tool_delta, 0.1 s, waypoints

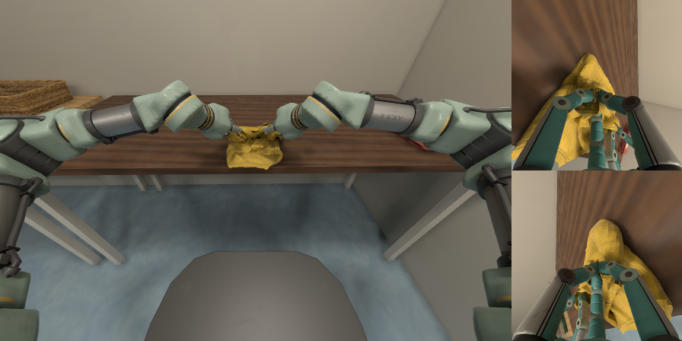R 62 252 510, -31 56 77, -15 77 -62, 1, tips 0 -3 146, 6 6 148, -12 7 144. L -78 254 509, 30 56 77, -16 -77 62, 4, tips 0 8 147, 9 -6 147, -10 -5 146. Base. Head 0 40. Camera 1132, 0 65 76, 100 0 0

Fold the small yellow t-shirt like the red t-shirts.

R500512490500500500543t500531476i462476459m534480470 L498488490500500500539t500467475i464522464m537522465 B500500500
